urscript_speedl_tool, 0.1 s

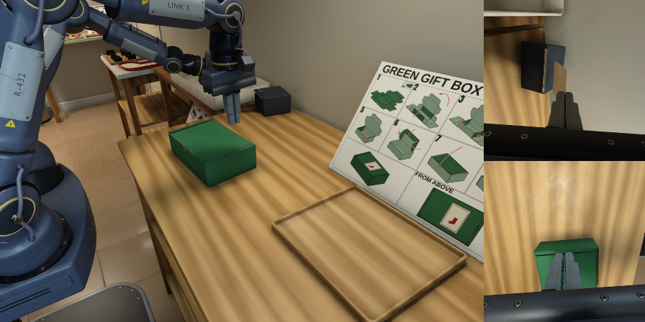R -38 292 682, 2 100 2, -83 3 -55, 3. L -46 320 1130, 88 38 28, 36 -93 12, 0. Base. Camera 478, -3 52 86, 100 6 0

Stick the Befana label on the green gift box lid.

speedl(in_tool([0.000, 0.000, 0.000, 0.00, 0.00, 0.00]), a=5) # right
rq_move(240) # right
speedl(in_tool([-0.189, -0.037, -0.132, -0.05, 0.14, -0.08]), a=5) # left
rq_move(255) # left
set_base([0.000, 0.000, 0.00])
